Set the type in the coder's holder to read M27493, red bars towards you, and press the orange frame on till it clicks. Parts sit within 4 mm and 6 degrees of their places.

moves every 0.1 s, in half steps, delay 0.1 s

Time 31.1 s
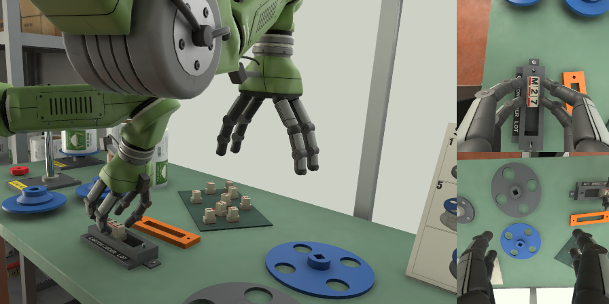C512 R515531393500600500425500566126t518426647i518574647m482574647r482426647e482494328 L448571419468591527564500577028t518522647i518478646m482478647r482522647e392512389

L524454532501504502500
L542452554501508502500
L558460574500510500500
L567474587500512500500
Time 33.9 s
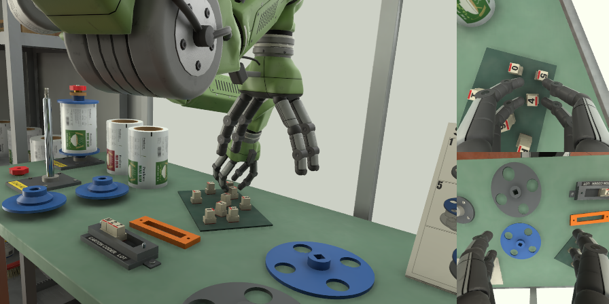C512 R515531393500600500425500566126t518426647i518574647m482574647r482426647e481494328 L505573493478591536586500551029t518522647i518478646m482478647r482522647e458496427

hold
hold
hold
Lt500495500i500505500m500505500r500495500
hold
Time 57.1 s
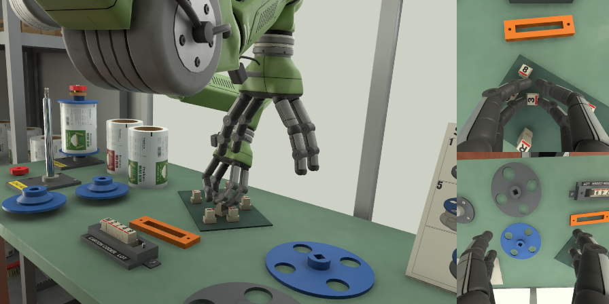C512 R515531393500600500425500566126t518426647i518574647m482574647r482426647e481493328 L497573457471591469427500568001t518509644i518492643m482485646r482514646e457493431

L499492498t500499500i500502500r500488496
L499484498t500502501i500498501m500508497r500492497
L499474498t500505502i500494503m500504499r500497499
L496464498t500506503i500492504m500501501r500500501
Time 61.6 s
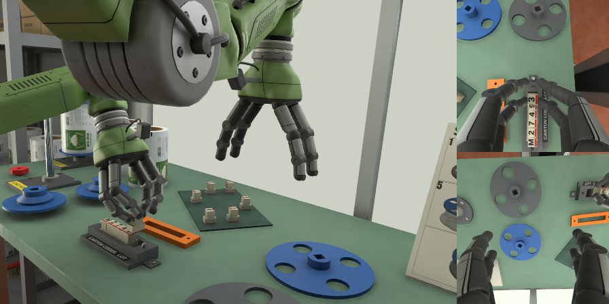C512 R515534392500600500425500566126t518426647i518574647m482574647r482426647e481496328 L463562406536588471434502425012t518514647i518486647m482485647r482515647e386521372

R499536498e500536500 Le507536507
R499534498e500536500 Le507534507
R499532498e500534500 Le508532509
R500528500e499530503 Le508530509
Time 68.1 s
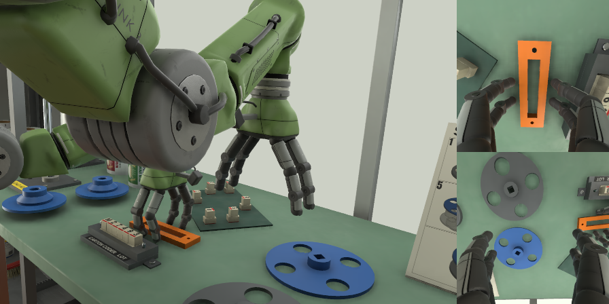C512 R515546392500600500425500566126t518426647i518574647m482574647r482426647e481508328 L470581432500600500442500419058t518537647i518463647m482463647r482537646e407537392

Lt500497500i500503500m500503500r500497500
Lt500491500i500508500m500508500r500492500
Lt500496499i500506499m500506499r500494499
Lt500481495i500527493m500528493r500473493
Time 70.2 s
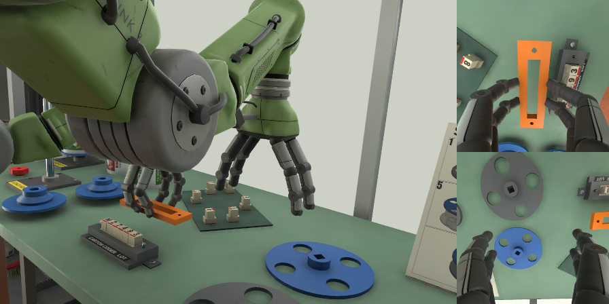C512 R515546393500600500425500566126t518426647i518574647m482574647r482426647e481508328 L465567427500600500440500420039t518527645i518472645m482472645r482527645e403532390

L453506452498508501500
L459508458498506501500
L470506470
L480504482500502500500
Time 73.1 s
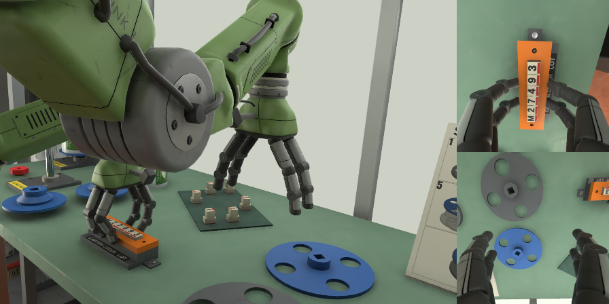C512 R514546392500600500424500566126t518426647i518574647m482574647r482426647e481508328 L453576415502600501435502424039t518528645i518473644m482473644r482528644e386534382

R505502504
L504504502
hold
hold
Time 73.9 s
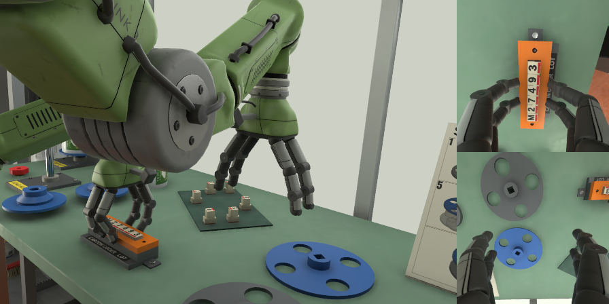C512 R514546392500600500425500566126t518426647i518574647m482574647r482426647e481509328 L453575415501600501435501424039t518528645i518473645m482473645r482528645e386534382

L500496500
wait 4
Lt500479493i500530489m500530489r500470489
Lt500496499i500506499m500506499r500494499
Lt500501500i500499500m500499500r500501500
Lt500501500i500499500m500499500
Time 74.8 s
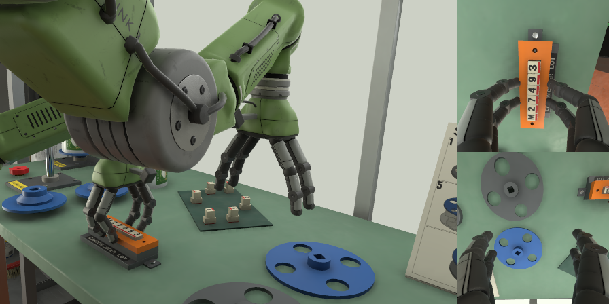C512 R515546392500600500425500566126t518426647i518574647m482574647r482426647e481508328 L453575415501600501435502424043t518530646i518472646m482472646r482530646e386534381

Lt500501500i500499500m500499500r500501500
Lt500501500i500498500m500498500r500501500
Lt500507500i500491500m500491500r500507500
Lt500509501r500508501
Lt500506501i500493501m500493501
Lr500503501
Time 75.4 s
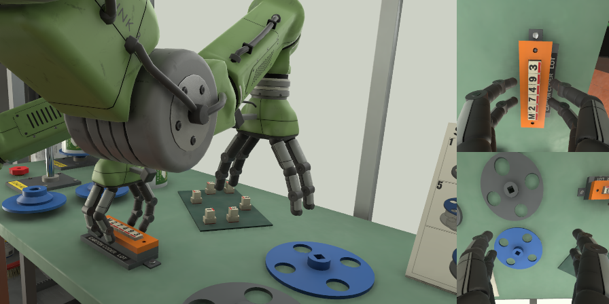C512 R515546392500600500425500566126t518426647i518574647m482574647r482426647e481508328 L453575415501600501435502424057t518537646i518465646m482464646r482536646e386534381

L499498498
L499496498
L500488500
L500474500
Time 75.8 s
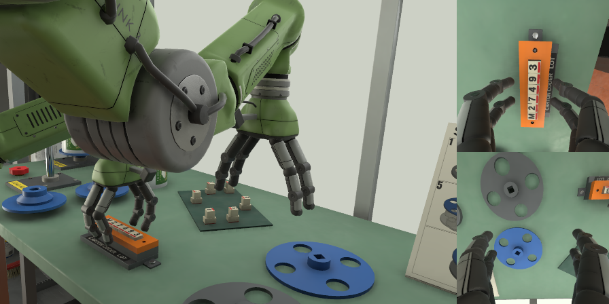C512 R515546392500600500425500566126t518426647i518574647m482574647r482426647e481508328 L453574415501600501435502424062t518539647i518461647m482461647r482539647e386534381

L502460503
L512444514
L524436527
L534430539
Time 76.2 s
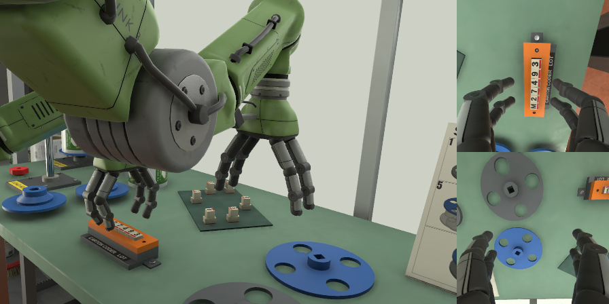C512 R515546392500600500425500566126t518426647i518574647m482574647r482426647e481508328 L455564417502600501435502424062t518539647i518461647m482461647r482539647e392529384

L538432542
L532438536
L523450526
L512462514
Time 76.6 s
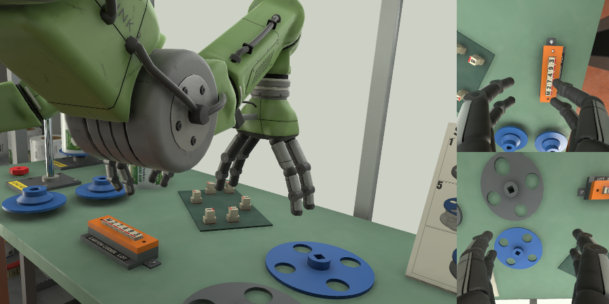C512 R515546392500600500425500566126t518426647i518574647m482574647r482426647e481509328 L461553424501600500435501424062t518539647i518461647m482461647r482539647e399519387

L506474505
hold
hold
L499498498
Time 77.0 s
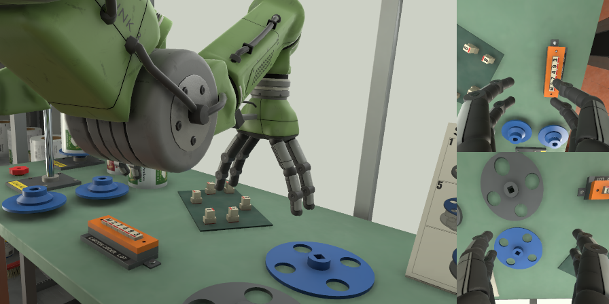C512 R515546392500600500425500566126t518426647i518574647m482574647r482426647e481508328 L463547426501600501435501424062t518539647i518461647m482461647r482539647e401514389

hold
hold
hold
hold
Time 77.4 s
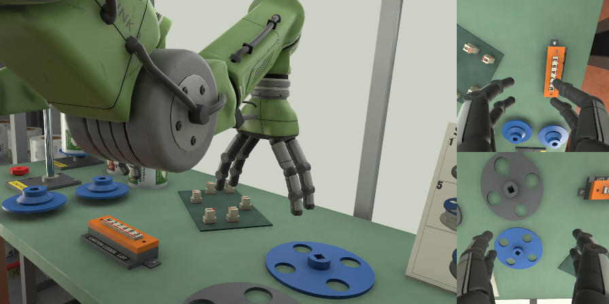C512 R515546393500600500425500566126t518426647i518574647m482574647r482426647e481508328 L463547426501600501435502424062t518539647i518461647m482461647r482539647e401514388

hold
hold
hold
hold
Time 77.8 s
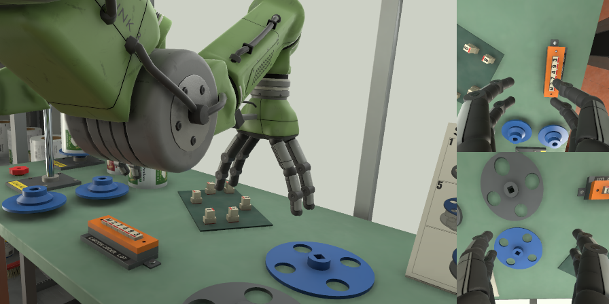C512 R515546392500600500425500566126t518426647i518574647m482574647r482426647e481508328 L463547426501600501435502424062t518539647i518461647m482461647r482539647e401514389

done
